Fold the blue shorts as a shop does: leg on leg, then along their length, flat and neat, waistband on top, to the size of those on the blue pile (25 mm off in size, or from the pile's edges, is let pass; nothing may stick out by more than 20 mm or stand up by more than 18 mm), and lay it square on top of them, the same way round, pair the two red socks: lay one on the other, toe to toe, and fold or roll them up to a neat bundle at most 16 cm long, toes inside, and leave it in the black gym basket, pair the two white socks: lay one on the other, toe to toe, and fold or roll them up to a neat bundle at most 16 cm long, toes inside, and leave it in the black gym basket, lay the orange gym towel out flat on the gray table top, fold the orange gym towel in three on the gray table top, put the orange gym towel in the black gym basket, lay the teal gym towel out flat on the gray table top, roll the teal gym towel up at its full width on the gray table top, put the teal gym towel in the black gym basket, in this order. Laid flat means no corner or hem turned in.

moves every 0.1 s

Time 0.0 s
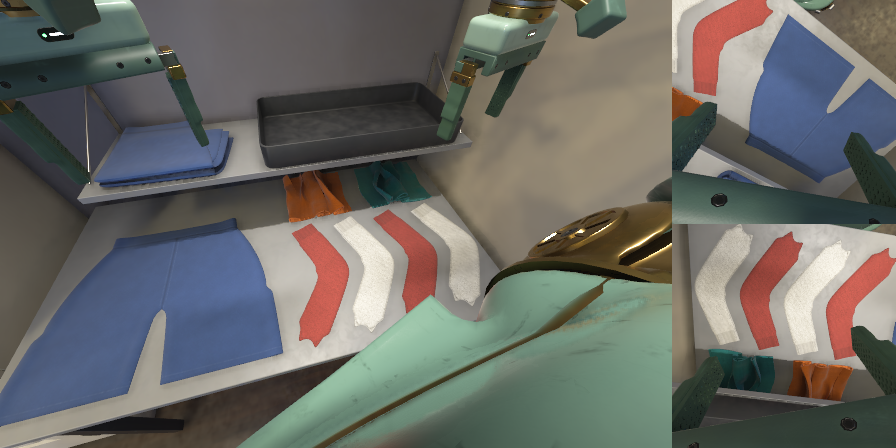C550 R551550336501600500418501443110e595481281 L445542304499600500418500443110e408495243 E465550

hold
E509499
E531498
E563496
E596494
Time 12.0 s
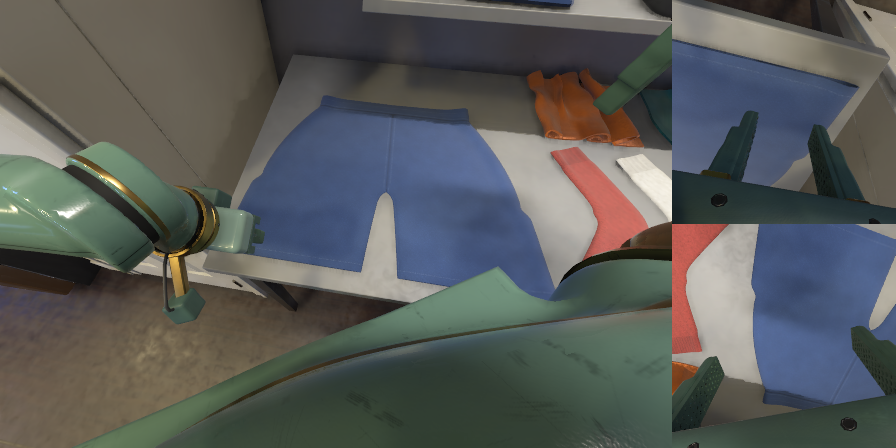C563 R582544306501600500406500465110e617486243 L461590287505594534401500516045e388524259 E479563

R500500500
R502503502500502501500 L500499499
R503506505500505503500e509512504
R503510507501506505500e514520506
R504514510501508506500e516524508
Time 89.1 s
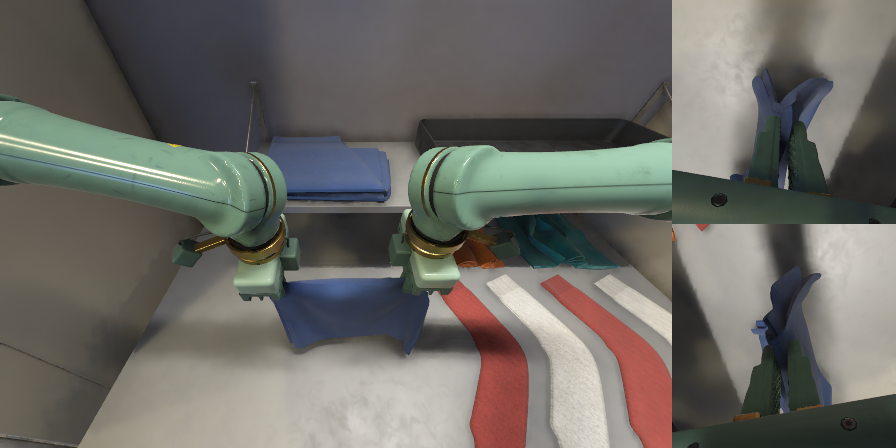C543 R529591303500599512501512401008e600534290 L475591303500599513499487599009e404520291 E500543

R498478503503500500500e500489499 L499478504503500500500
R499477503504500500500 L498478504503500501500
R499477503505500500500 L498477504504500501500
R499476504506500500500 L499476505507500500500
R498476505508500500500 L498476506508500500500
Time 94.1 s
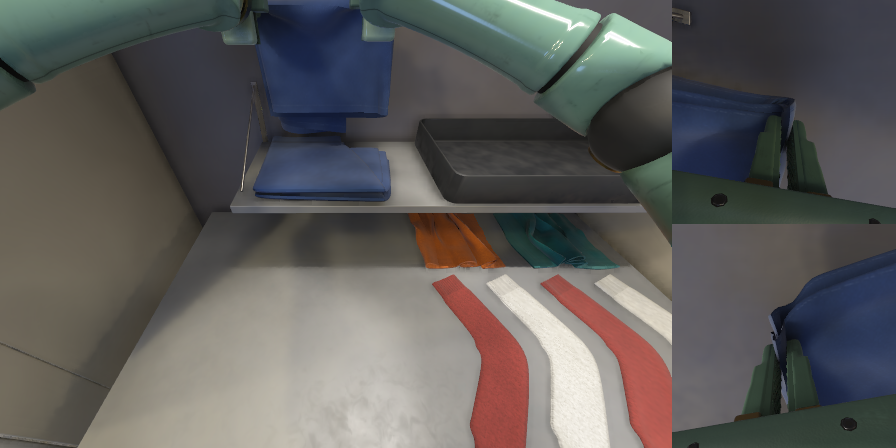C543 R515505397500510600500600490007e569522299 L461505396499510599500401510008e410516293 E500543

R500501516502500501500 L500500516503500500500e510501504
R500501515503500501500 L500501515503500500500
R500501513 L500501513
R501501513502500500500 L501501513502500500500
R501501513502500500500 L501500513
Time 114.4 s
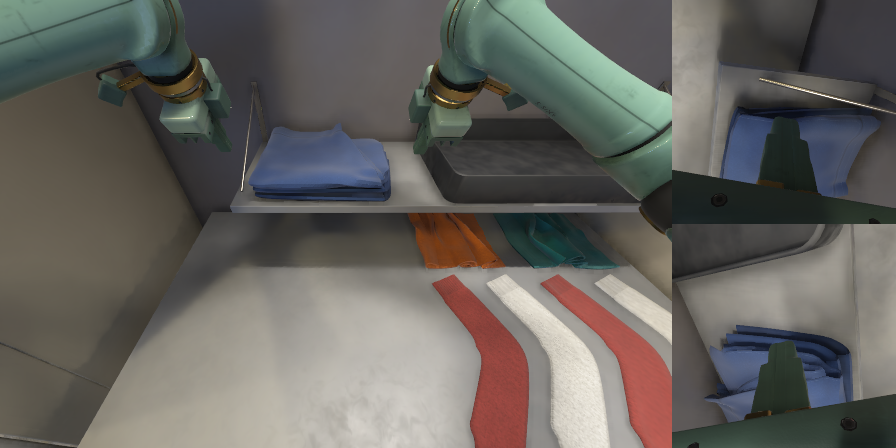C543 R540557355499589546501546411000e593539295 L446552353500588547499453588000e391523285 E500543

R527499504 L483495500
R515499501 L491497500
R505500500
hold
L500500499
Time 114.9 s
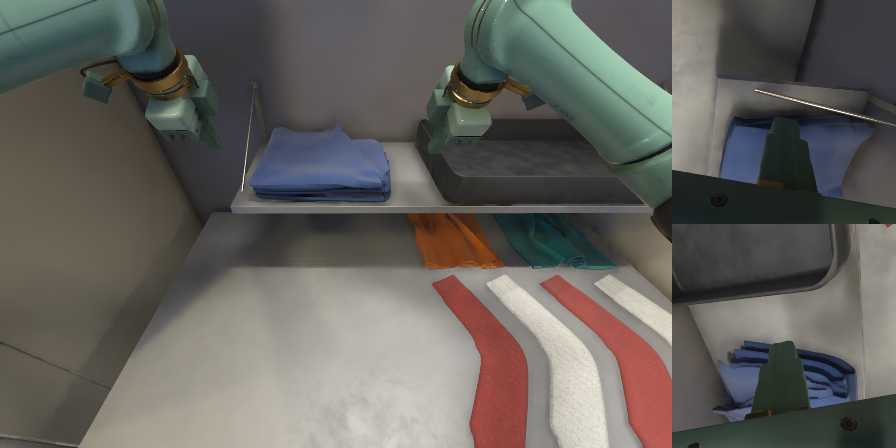C543 R546557356500589546501546411000e597541292 L443552353500588547499453588000e389523283 E500543

hold
B503500500
B508500500
B511500500
B510500499
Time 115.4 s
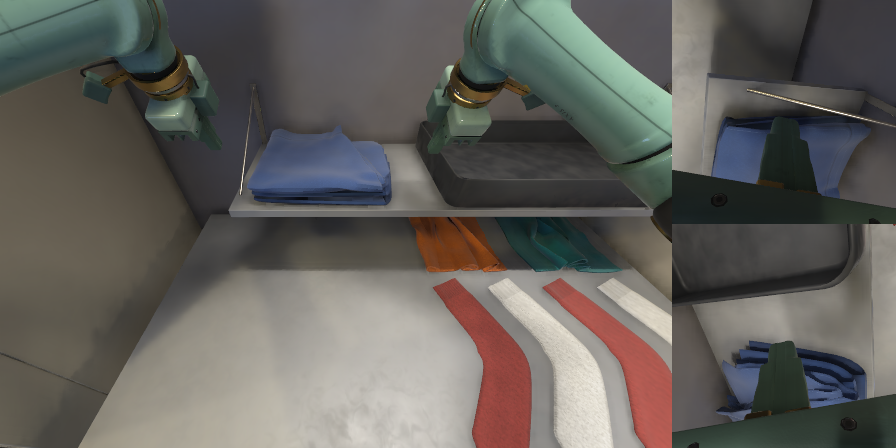C543 R546557356500589546501546411000e597541292 L443552353500588547499453588000e389523282 E500543

B507500499
hold
hold
hold
hold
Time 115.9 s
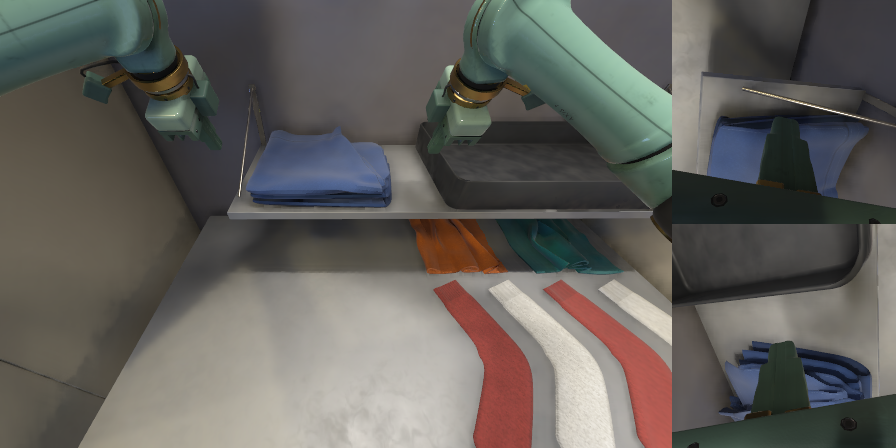C543 R546557356500589546501546411000e597541293 L443552353500588547499453588000e389523283 E500543

hold
hold
R500499499
R499497502501497498500
R497495505502494497500
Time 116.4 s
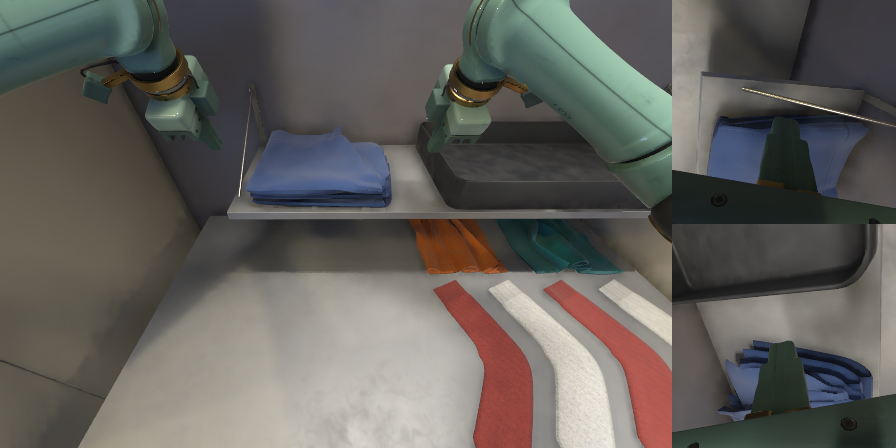C543 R545556357500588547504547412000e597541293 L443552353500588547499453588000e389523283 E500543

R496494506503492496500
R496494507503492495500
R495494508503491495500
R494493508504490495500
R493493509504490494500
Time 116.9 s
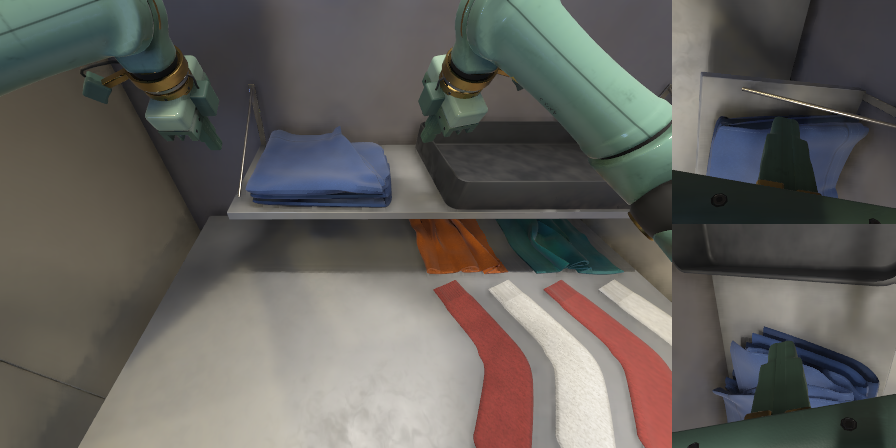C543 R543553362499585552524551417000e593542295 L443552353500588547499453588000e389523283 E500543

R492494510504489494500
R491494511505488493500
R490494511505487493500
R489495511505487493500
R488495512505486493500
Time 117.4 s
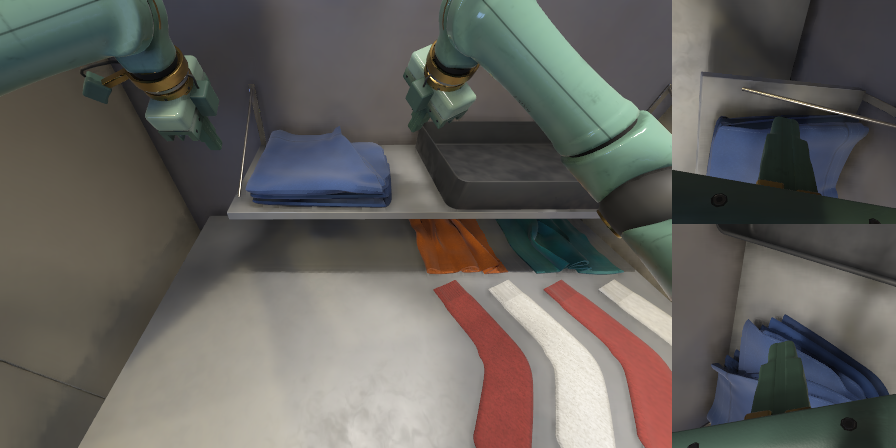C543 R537550368497581558550552430000e587543297 L443552353500588547499453588000e389523283 E500543

R487495514505486492500
R486496514506486492500
R485496514506485492500
R485497514506485492500
R484498515506485492500
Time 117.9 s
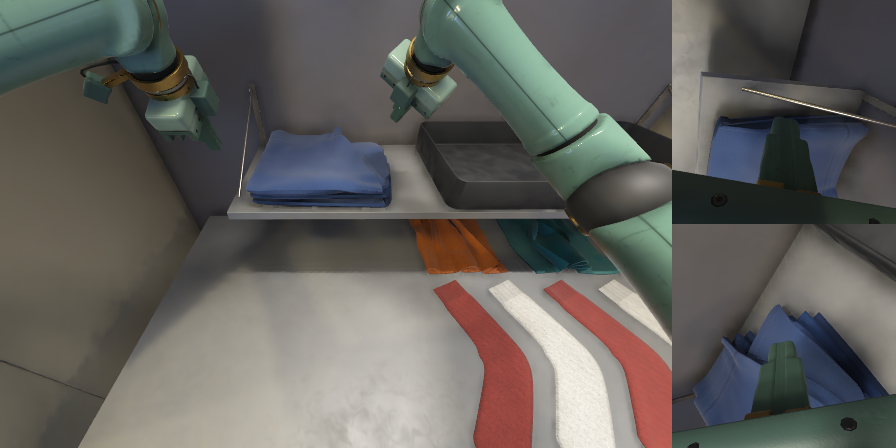C543 R529548377492576565574548453000e579544300 L443552353500588547499453588000e389523283 E500543

R482499516506485491500
R480499517507486490500
R477500517508486490500
R474501517508487490500
R473502517508487490500
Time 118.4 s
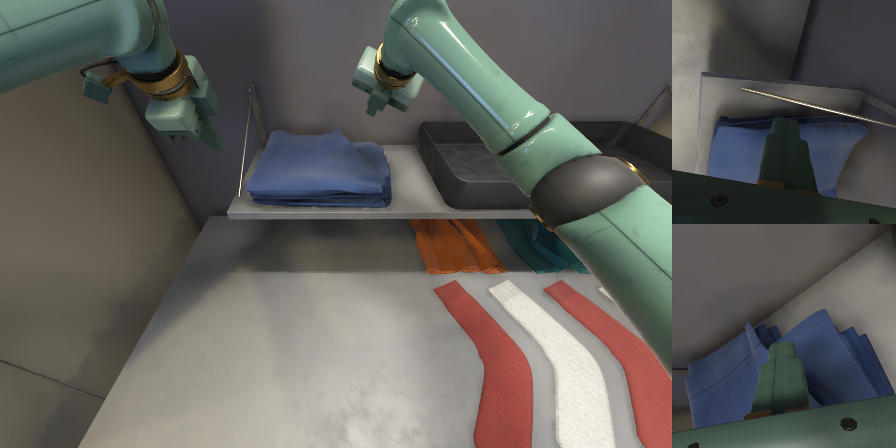C543 R516549387488569571592535481000e569544302 L443552353500588547499453588000e389523283 E500543

R471503517508487490500
R471503517507487491500
R471504516507487491500
R473505516508488491500
R476506515507489491500
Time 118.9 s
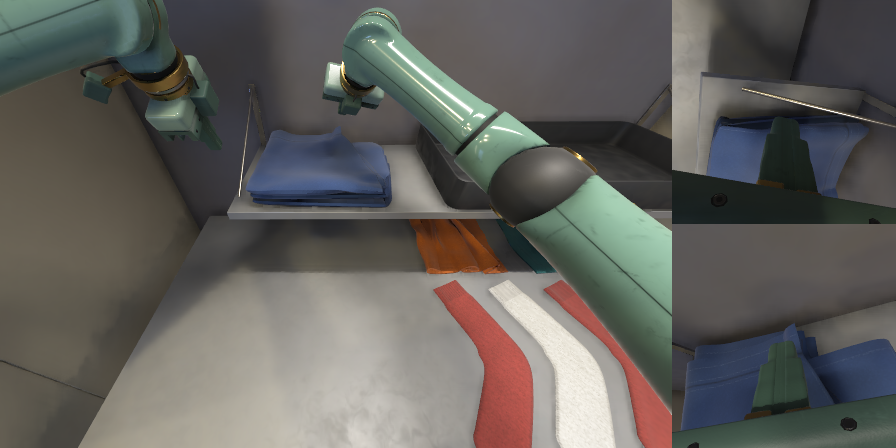C543 R501552396483563576598518508000e556542303 L443552353500588547499453588000e389523283 E500543

R480506513507489491500
R483506512507489492500
R487507512506490493500
R490508510505492494500
R492510509504494496500
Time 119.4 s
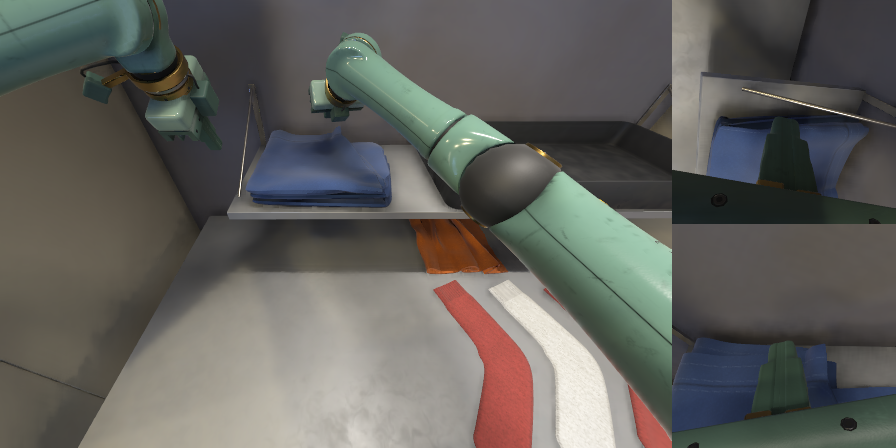C543 R493556403478558578596502527000e545541302 L443552353500588547499453588000e389523283 E500543

R495514508502497498500
R497518506
R498520505
R499518504
R499510502
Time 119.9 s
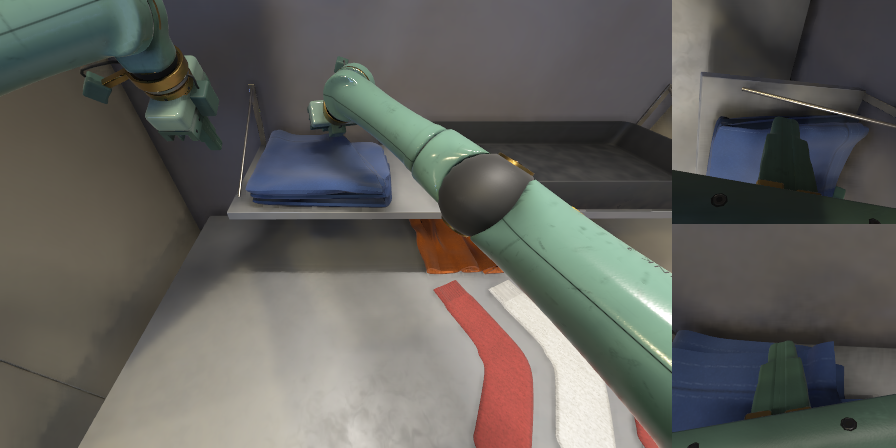C543 R492566406477557578596500528000e539543300 L443552353500588547499453588000e389523283 E500543

R500503500
hold
hold
R503501499
R506502499
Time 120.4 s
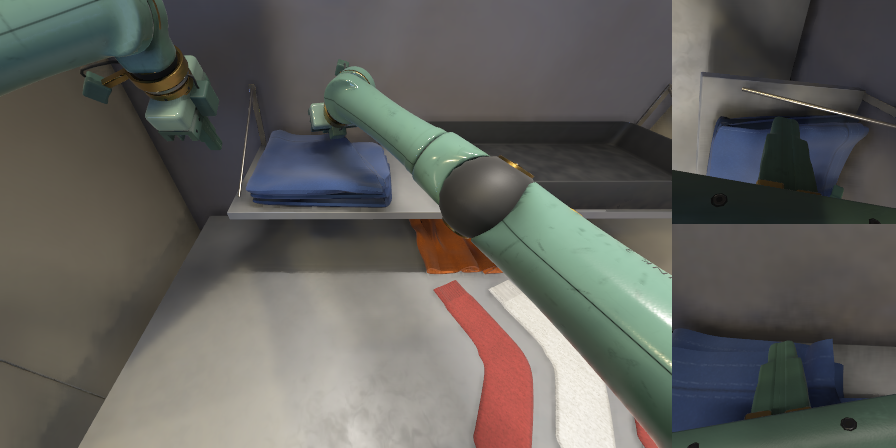C543 R493566406477557579596500528000e540544300 L443552353500588547499453588000e389523283 E500543

R510502499
R511502499500499500500
R512503500
R512504500
R511503499
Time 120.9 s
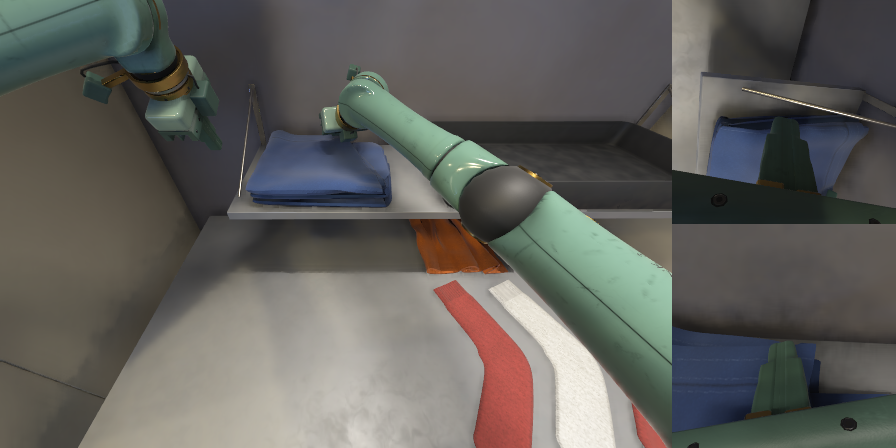C543 R499568406476557578596500529000e548547302 L443552353500588547499453588000e389523283 E500543

R511503499
R510503500
R507503500
R504501500
hold
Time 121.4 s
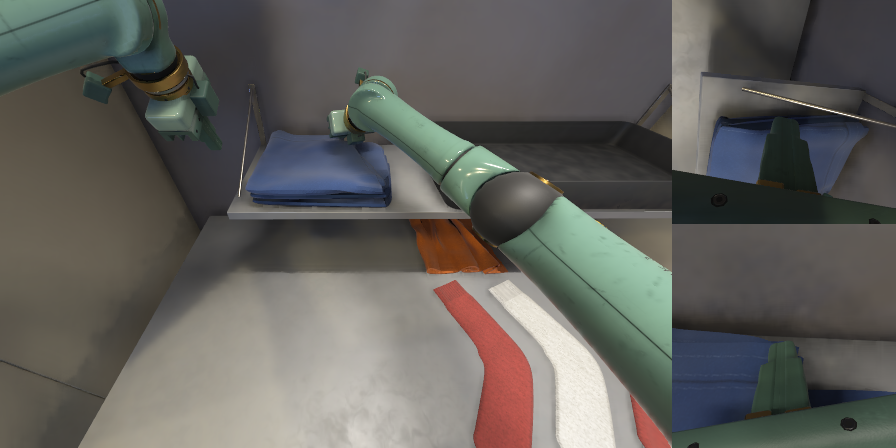C543 R502570407476557578596500529000e552549302 L443552353500588547499453588000e389524283 E500543

hold
R500501499
R500504499
R500506499
R500506499
R501506500
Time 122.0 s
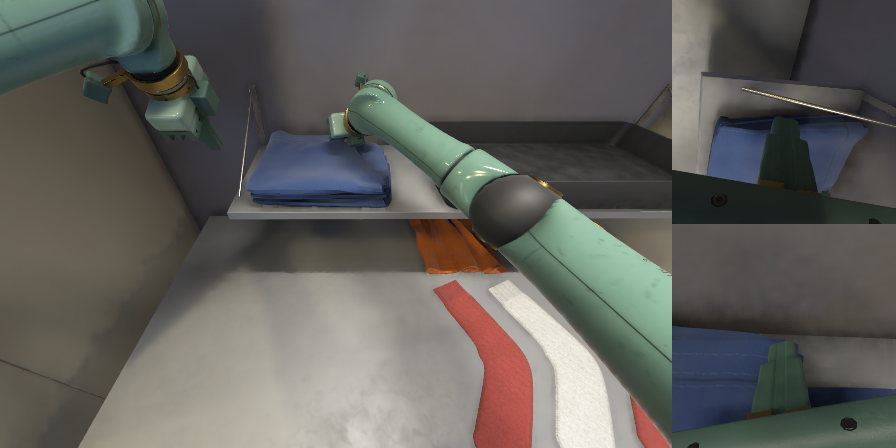C543 R502571407476557579596500529000e553550302 L443552353500588547499453588000e389524283 E500543

hold
R500504500
hold
hold
hold
hold
R501503500
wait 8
R500504500
hold
hold
R500503500
hold
hold
hold
R501504500
hold
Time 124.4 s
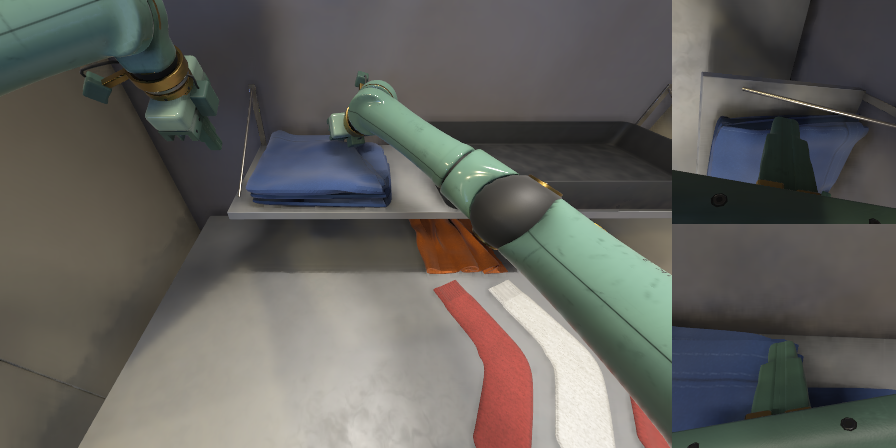C543 R502571407476557579596500529000e553550302 L443552353500588547499453588000e389524283 E500543

hold
R500503500
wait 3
R501496500
R502488499
R504481499
R507478497
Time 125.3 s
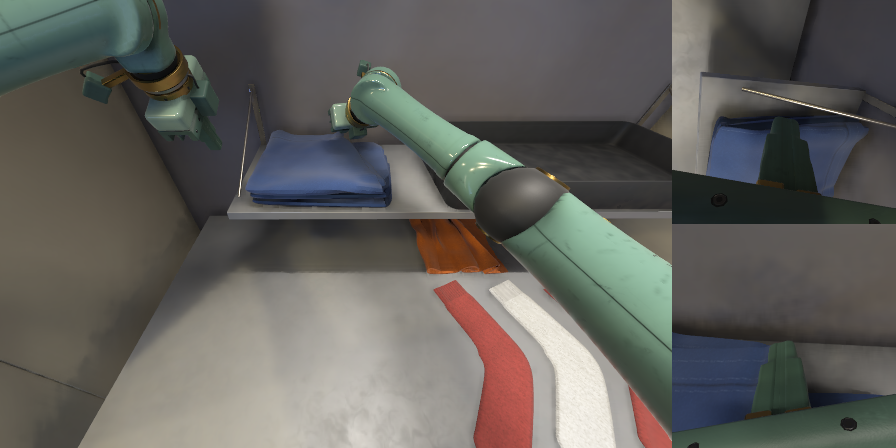C543 R504565406476557578596500529000e553548302 L443552353500588547499453588000e389523283 E500543

R512480493
R517483491500501499500
R518488490
R516492490
R509496493
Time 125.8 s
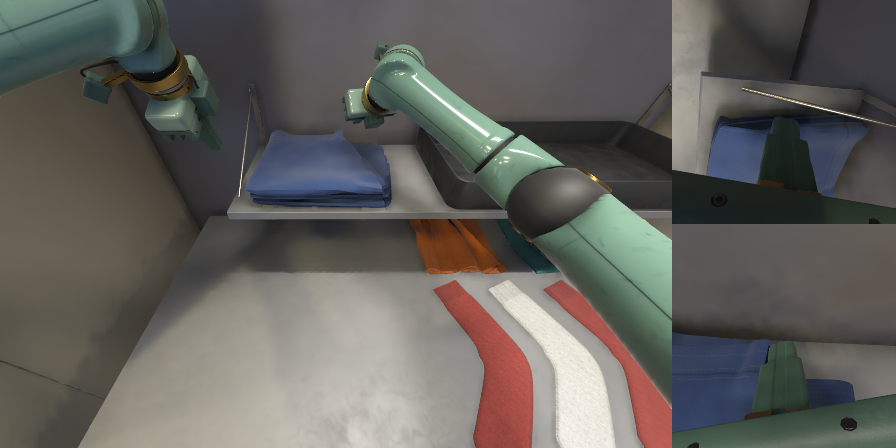C543 R512558402477557579596499528000e564548302 L443552353500588547499453588000e389523283 E500543

R503498497
hold
hold
hold
R504495493498503502500 L504499502501500500500
R508491487497505504500 L507498506
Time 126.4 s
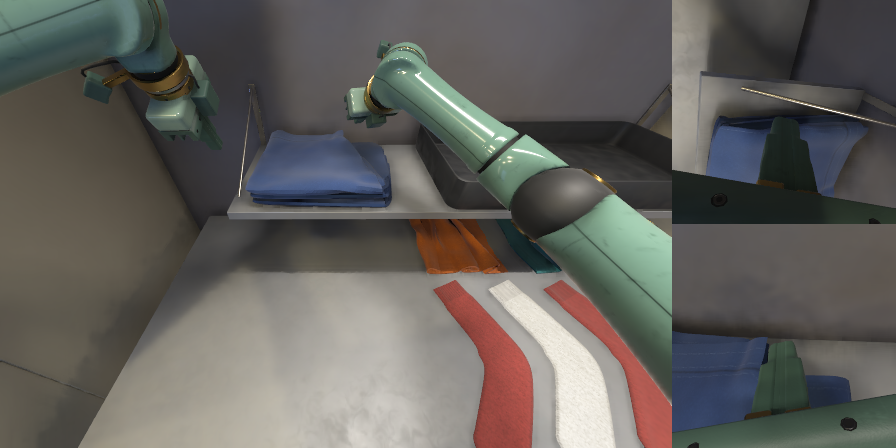C543 R513558400478558578596501526000e566548302 L444552353500588547499453588000e390523283 E500543

R512488483496506505500 L509498508502499500500
R513488482496507506500 L509499509
R513487480495508506500 L509499509502500500500
R513487478494509507500 L509498511503500500500
R515486476494510507500 L510498512503499499500
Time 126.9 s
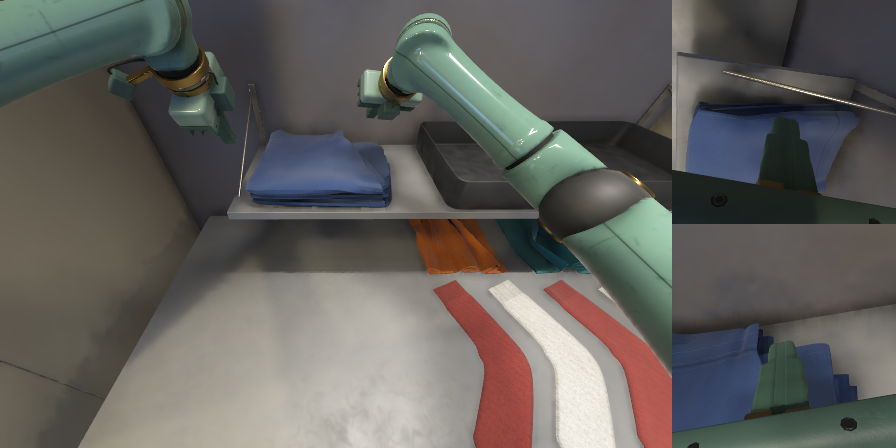C543 R519551390482562576598514512000e574548301 L449551359500586550499450586000e395523287 E500543

R516487475494511507500 L511498513503499499500
R516488474494511508500 L511499513503499500500
R516489472493511509500 L509499514503499500500
R515491471493512509500 L509499515503499500500
R515491471493513509500 L509499516503500500500
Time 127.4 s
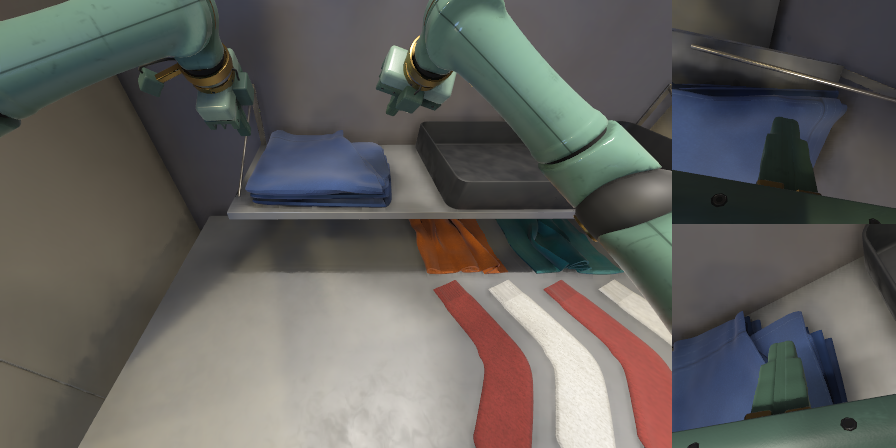C543 R528545375487568572595530489000e583546299 L454551367499584554496446584000e401524291 E500543

R515493470492513510500 L508499516503500500500
R514495469491513510510 L508499517504499499500
R514498469491514509507 L507500518
R514500469491514508512 L505502518503500500500
R513503469491514507500 L504504519503500500500
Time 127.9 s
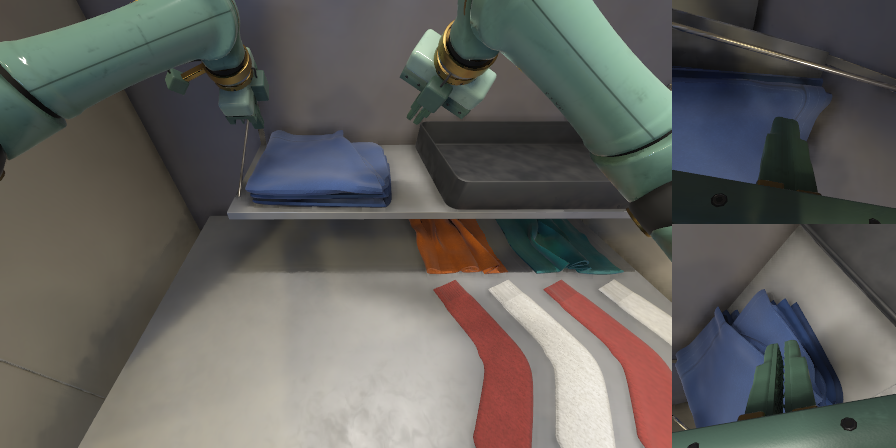C543 R535543359491576565582542461011e593540295 L458551377499581558496442581000e409526295 E500543

R512504469490515506508 L504505520
R512506469490515506500 L503506520503499500500
R512508470490515506507 L502507519
R511509471490515506500 L502507519503500500500
R510510472490514505506 L501508518
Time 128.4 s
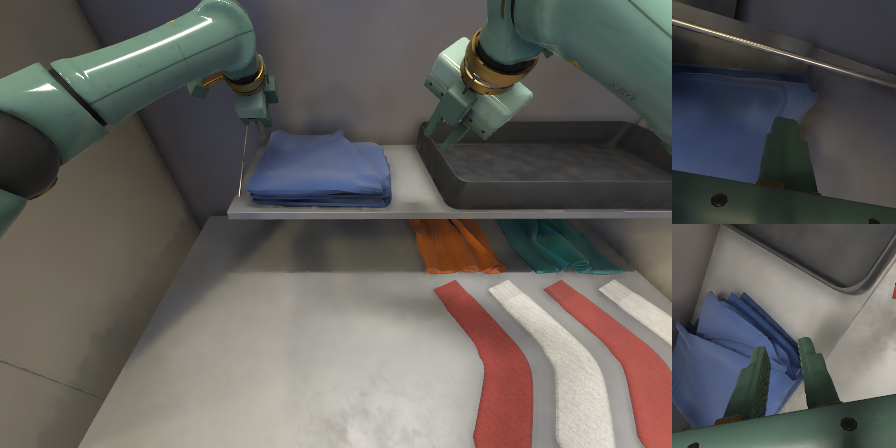C543 R542547343498585552562542434026e602532289 L460555388499579561495439579000e417529299 E500543

R509512472490513505500 L501509517502500499500
R508513473491513505506 L501508516503500499500
R507514475492513505500 L500508514
R506514477492512505505 L500507513502500500500
R505515478492511505500 L500507512
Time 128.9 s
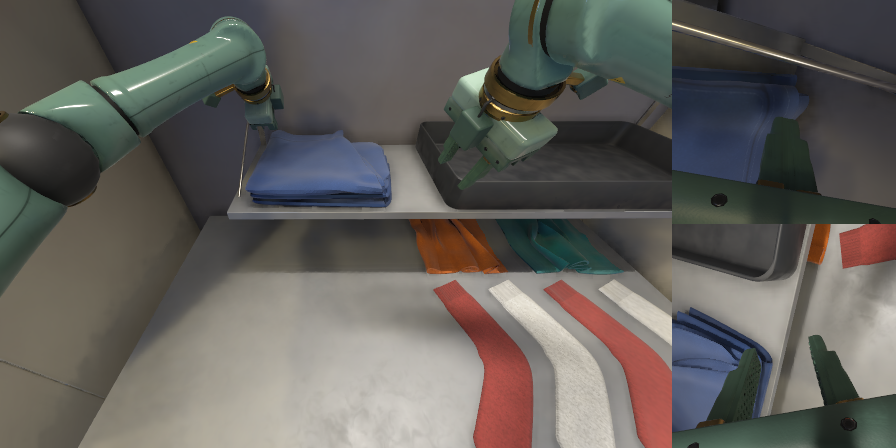C543 R546555329501592539540535415043e609528283 L460560397500577564494436577000e424533301 E500543

R505514480493510504504 L500509510
R504513482494509503500 L500509508
R503514483494508504503 L500508507
R502513485495508503500 L499508506
R502511487495507502500 L500507505
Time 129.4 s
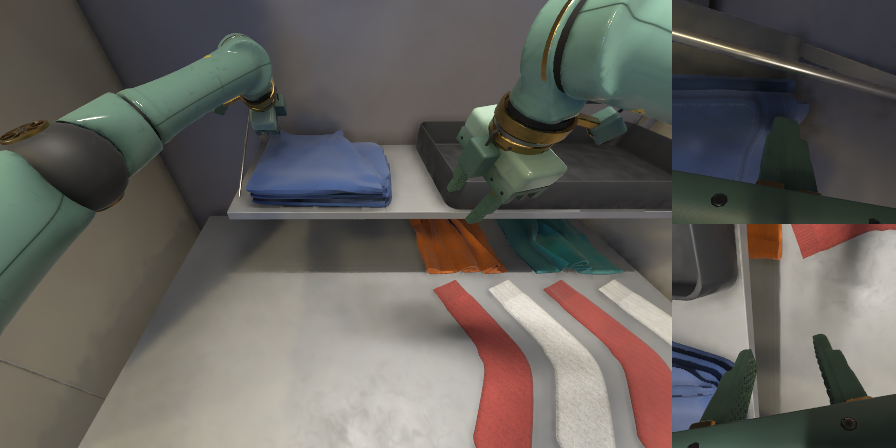C543 R548562319500596529522528406050e613528279 L460565402500577564494436577000e429535302 E500543

R501506492
R500502497499501501500 L500501500
R500500499
hold
L500500500
